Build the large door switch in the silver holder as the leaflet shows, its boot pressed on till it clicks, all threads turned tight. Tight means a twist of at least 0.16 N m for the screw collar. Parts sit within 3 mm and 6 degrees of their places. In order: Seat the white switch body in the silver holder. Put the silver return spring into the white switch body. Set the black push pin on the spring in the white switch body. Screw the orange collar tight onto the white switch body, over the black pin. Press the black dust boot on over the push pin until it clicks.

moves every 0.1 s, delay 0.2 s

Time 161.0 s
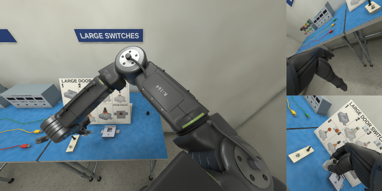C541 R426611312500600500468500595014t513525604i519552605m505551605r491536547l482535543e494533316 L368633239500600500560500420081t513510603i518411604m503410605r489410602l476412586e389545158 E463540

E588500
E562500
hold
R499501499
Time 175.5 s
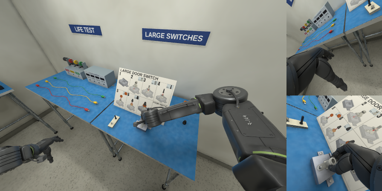C541 R500631338496600504482495598013t512527604i520554605m505549605r492536547l482535543e577563309 L387634297500600499517499402081t513510603i518411604m503410605r489410602l476412586e369545215 E490540

Rt500475502i495529501m500485468r500499503l501499503
Rt499469499i495529498m501492465r500499505l501498503
Rt500471497i496521496m501500475l501498504
Ri496510497l500499505
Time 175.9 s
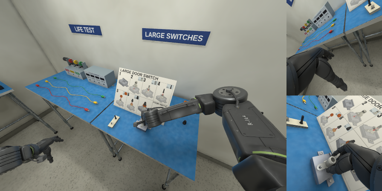C541 R500631338496600504482495598030t513512607i517574608m505535580r492535549l482534545e577564309 L387634297500600499517499402081t513510603i518411604m503410605r489410602l476412586e369545215 E490540

Rr500500502
hold
Rr500500502
R499497499t500508501i500496501r500499502
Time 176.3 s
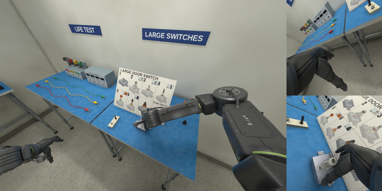C541 R500631338496600504482495598061t513490603i512589604m505537563r492535553l482533550e577564309 L387634297500600499517499402081t513510603i518411604m503410605r489410602l476412586e369545215 E490540

R499488499500499500500t500514501i500491501r500499502
R493480498500496500500t500515501i500489501
R479476498499492499500t500512500i500487500
R462478499499489498500t500512500i500487500e479484509
R447484500499486498500t500513500i500487500e464487511
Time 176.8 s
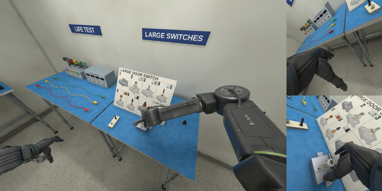C541 R500628338495600504480495598044t513502605i512580605m505537563r492534555l482533550e577562309 L387634297500600499517499402081t513510603i518411604m503410605r489410602l476412586e369545215 E490540

R439491500500484498500t500506500i500489500e457492512
R436496500500484498500t500502500i500495500e454495509
R435499499500483498500t500501500i500496500e452500507
R435503499499483499500t500503500e451504505
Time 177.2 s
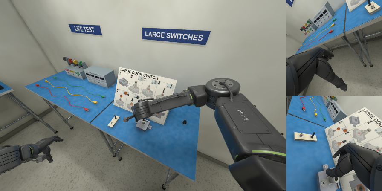C541 R484621339497600502465497594023t513515605i512565605m505537563r492534555l482533550e565557313 L387633297500600500517500402081t513510603i518411604m503410605r489410602l476412586e369544215 E490540

R437505499499484499500t500501500e453505501
R444508499499486500500t500506499i501493499m500500499r500500499l500500499e458506499
R453509499500488500500t500501500i500499500r500501500l501500500
R466510499500491500500i500501500m499500500r500500501l501500500
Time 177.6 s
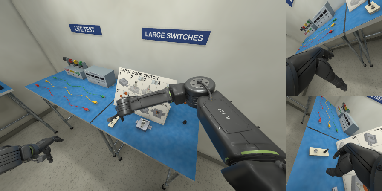C541 R462621339500600501447499585020t513516605i513561605m505537563r492534555l482533550e547557315 L387633297500600499517499402081t513510603i518411604m503410605r489410602l476412586e369545215 E490540

R477509499500494500500m500500501r500500501l500500501
R487508499500496500500
R493505499
hold
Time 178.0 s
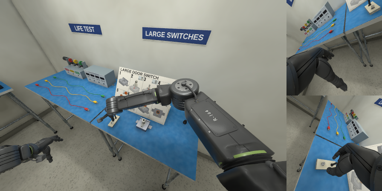C541 R449623339500600500437500578018t513518605i513560605m505537562r492534556l483533550e535559313 L387633297500600500517499402081t513510603i518411604m503410605r489410602l476412586e370544215 E490540

R499502498
hold
hold
hold
R499513499t500506500i500496500
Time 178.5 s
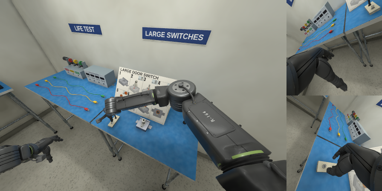C541 R447624339500600500436500577019t513518605i513561605m505537563r492534556l482533551e534560313 L387633297500600499517499402081t513510603i518411604m503410605r489410602l476412586e370544215 E490540

R499524499t500511500i500491500
R499529499t500509500i500491500
R499526499t500504499i500497499m500500499r500500499l500500499
R499519499t500501500i500499500
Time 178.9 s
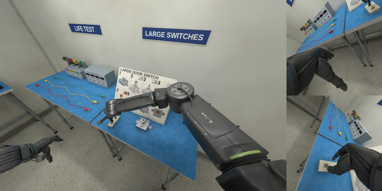C541 R447629339500600500436500577010t513524605i513555605m505537563r492534556l482533551e533562313 L387633297500600500517499402081t513510603i518411604m503410605r489410602l476412586e370544215 E490540

R500512499501500500500t500501500i500499500
R500507498t500503500i500497500m500500499r500500499
Rt500502500i500499500m500500501r500500501
Ri500499500m500500501r500500501
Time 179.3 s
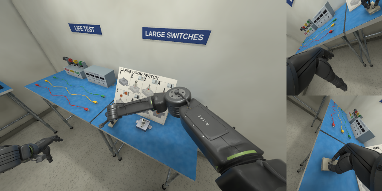C541 R447635340500600500436500577005t513527605i513552605m506537562r492534555l482533550e532567312 L387633297500600499517499402081t513510603i518411604m503410605r489410602l476412586e370544215 E490540

Rt500503499i500498499m500500499r500500499
Rm500500498l500500499
R500499498m500500497r500500498l500500498
R500494498
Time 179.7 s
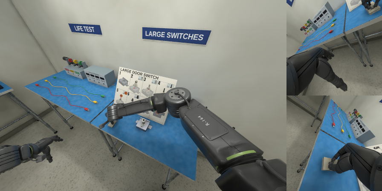C541 R447636340500600500436500577002t513529604i513551605m506537562r492534555l482533550e532567312 L387633297500600500517499402081t513510603i518411604m503410605r489410602l476412586e370544215 E490540

R501488498i500498500r500501499e507489502
R506480498e512483504
R514473498e522478505
R527470498e534477507
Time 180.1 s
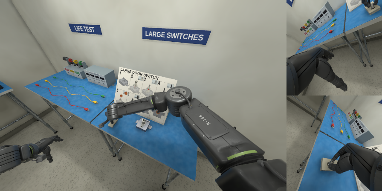C541 R448633339500600500436500577002t513530604i513551605m506537560r492534553l482533548e533567312 L387633297500600499517499402081t513510603i518411604m503410605r489410602l476412586e370544215 E490540

R539471498e547477506
R549477497e556480503
R554481497e558484500
R556488496e559489496
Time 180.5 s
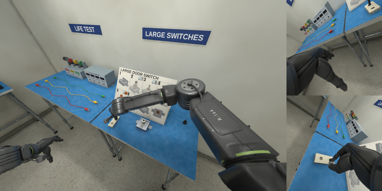C541 R458623340500600501436499577002t513530604i513551605m506537559r492535553l482533548e542559314 L387633297500600500517500402081t513510603i518411604m503410605r489410602l476412586e370544215 E490540

R556492496e560491492
R557497496e559492488
R557500497
R552503497
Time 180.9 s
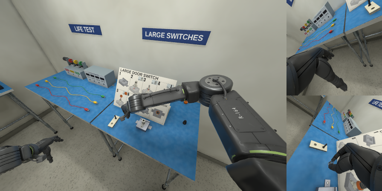C541 R477619339499600501436499577002t513529604i513551605m506537559r492535553l482533548e561554313 L387633297500600499517499402081t513510603i518411604m503410605r489410602l476412586e369545215 E490540

R544506497
R533509496
R523509497
R513508497
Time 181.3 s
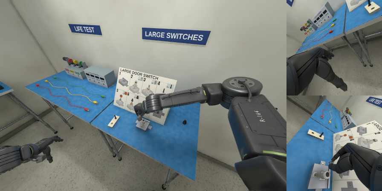C541 R494619339499600501436499577002t513529604i513551605m506537559r492535553l482533548e578553308 L387633297500600500517499402081t513510603i518411604m503410605r489410602l476412586e369544215 E490540

R506505498
hold
R500502498
hold
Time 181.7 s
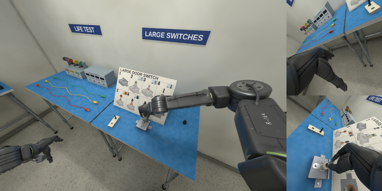C541 R499621338500600501436499577002t513530604i513551605m506537559r492535553l482533548e584555306 L387633297500600499517499402081t513510603i518411604m503410605r489410602l476412586e369544215 E490540

hold
R499502498499500500500
R499504498498500500500
R499506498
R499508498
R499508498
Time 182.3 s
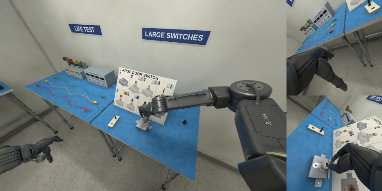C541 R500622338500600499436500577002t513529604i513551605m506537559r492535553l482533548e584555306 L387633297500600499517499402081t513510603i518411604m503410605r489410602l476412586e369544215 E490540

R499508498
R499508498
R499507497
R499505497
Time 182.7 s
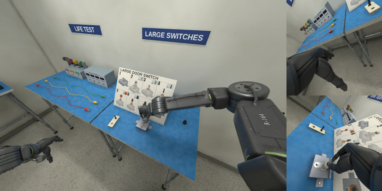C541 R500624339500600499436501577002t513530604i513551605m506537559r492535553l482533548e584556306 L387633297500600499517499402081t513510603i518411604m503410605r489410602l476412586e369544215 E490540

hold
R499502498
hold
hold
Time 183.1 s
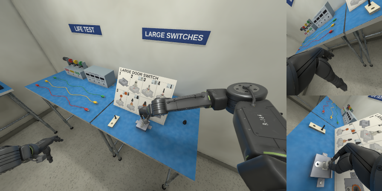C541 R500626338500600499436501577002t513529604i513551605m506537559r492535553l482533548e584558306 L387633297500600499517499402081t513510603i518411604m503410605r489410602l476412586e369544215 E490540

Rt500501500i500499500
R499500498t500501500i500499500
Rt500499500i500501500
R499498498t500498500i500502500e501494499
R496493498t500497500i500503500e500491500
R491486499t500496500i500504500e495488502
R479484502t500493500i500505500m500500501r500500501l500500501e484488507
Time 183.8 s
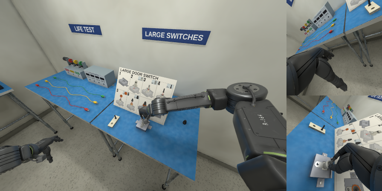C541 R500625338500600499436501577004t513528604i513552605m506537559r492535553l482533548e584557306 L387633297500600499517499402081t513510603i518411604m503410605r489410602l476412586e369544215 E490540

R466485506i500504500m500500502
R454489509r500500502
R447493510t500498500i500502500m500500502l501500501
R444497510501500500500
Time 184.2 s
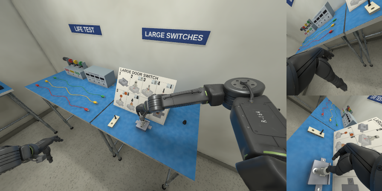C541 R494620340500600499436501577012t513522604i513557605m506537560r492535554l482533548e578554309 L387633297500600499517499402081t513510603i518411604m503410605r489410602l476412586e369545215 E490540

R443499511r500499501e450501510
R444502511l500500501
R445504511
R450506509
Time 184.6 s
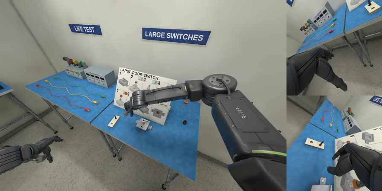C541 R475618344500600499436501577015t513521604i513558605m506537562r492534555l482533549e561553313 L387633297500600499517499402081t513510603i518411604m503410605r489410602l476412586e369544215 E490540

R456508508
R467509505
R477509503
R487507501
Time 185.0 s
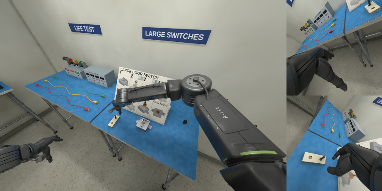C541 R458619348500600499436501577015t513520604i513559605m506537562r492534556l482533550e543555314 L387632297500600499517499402081t513510603i518411604m503410605r489410602l476412586e370543215 E490540

R493505500
hold
R499502499501500500500
hold
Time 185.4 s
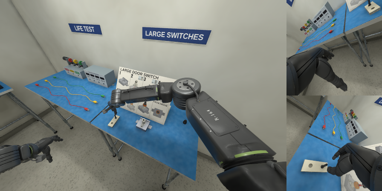C541 R452621350500600499436501577015t513520604i513559605m506537562r492534556l482533550e537558314 L387632297500600500517499402081t513510603i518411604m503410605r489410602l476412586e370543215 E490540

hold
hold
hold
hold
hold
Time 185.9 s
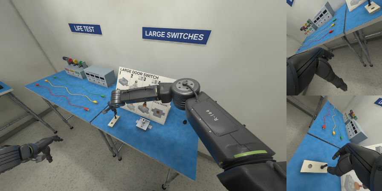C541 R452622350500600500436500577015t513520604i513559605m506537562r492534556l482533550e537558314 L387632297500600499517499402081t513510603i518411604m503410605r489410602l476412586e370543215 E490540

hold
R500511497t500505500i500495500
R500521497t500510500i500490500e498510500
R499527498t500502500i500498500r500500499
R499524498t500502500i500498500m500500499l500500499
R499517498t500502500i500496500m499500500r499500500l501500500
R500511498t500504500i500495500l501500500
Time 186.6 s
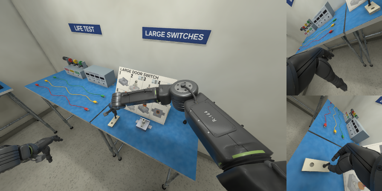C541 R452627350500600500436500577005t513527604i513552605m506537562r492534556l482533550e536560313 L387632297500600499517499402081t513510603i518411604m503410605r489410602l476412586e370543215 E490540

Rt500504500m500500501r500500501
Ri500497499m501500500r501500500
Rm500500499r500500499l500500499
Ri500498499m500500498r500500498
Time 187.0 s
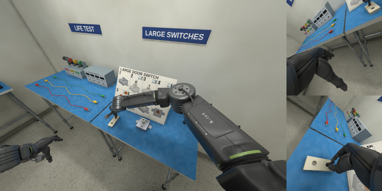C541 R452631350500600500436500577002t513529604i513549605m505537562r491533556l483533550e535563313 L387632297500600499517499402081t513510603i518411604m503410605r489410602l476412586e370543215 E490540

Rt500502499i500498500
R499500497i500499500l500500499
R500494497m500500499r500501499
R501486497i500498500
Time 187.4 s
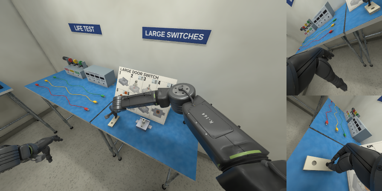C541 R452631350500600500436500577000t513529605i513548605m505537561r492533554l482533549e535563313 L387632297500600500517499402081t513510603i518411604m503410605r489410602l476412586e370543215 E490540

R508476496
R517470493i500498499
R533468490i500497499e541476504
R546471487t500502500e552475502
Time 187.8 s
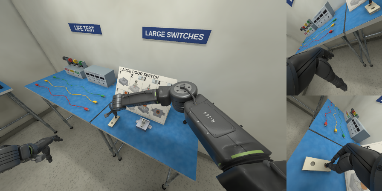C541 R452627349500600500436500577000t513530604i513548606m505537560r492534553l482533548e537561313 L387632297500600499517499402081t513510603i518411604m503410605r489410602l476412586e370543215 E490540

R557477485e563477498
R561484483
R563490482
R563496482
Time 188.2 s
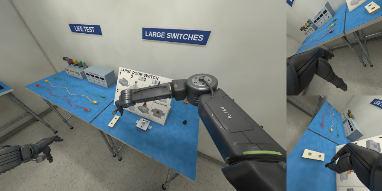C541 R466617346499600501436499577000t513529604i513547605m505537560r492534553l482533548e552553314 L387633297500600499517499402081t513510603i518411604m503410605r489410602l476412586e370544215 E490540

R558501484
R550505485498500499500e551499481
R537508488e538500484
R526509491
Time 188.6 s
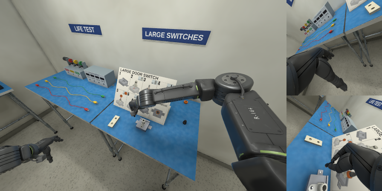C541 R488614341499600501436499577000t513529605i513547605m505537560r492534553l482533548e574551310 L387633297500600499517499402081t513510603i518411604m503410605r489410602l476412586e369544215 E490540

R515508494
R507506496
R503504497
hold
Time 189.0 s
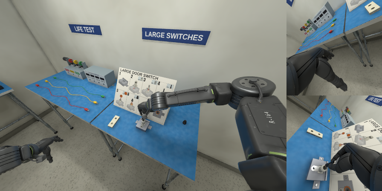C541 R499617339499600499436500577000t513529605i513547605m505537560r492534553l482533548e584552306 L387633297500600499517499402081t513510603i518411604m503410605r489410602l476412586e369545215 E490540

hold
hold
hold
hold
R498501498
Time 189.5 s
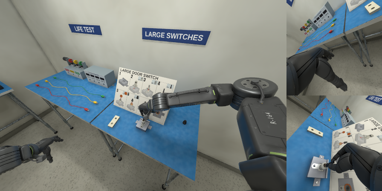C541 R500618338500600499436501577000t513529605i513547605m505537560r492534553l482533548e585552305 L387633297500600499517499402081t513510603i518411604m503410605r489410602l476412586e369545215 E490540

hold
R498501498
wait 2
R499502498500500501500
R499504498500500502500
R499506499500500502500
R499507499
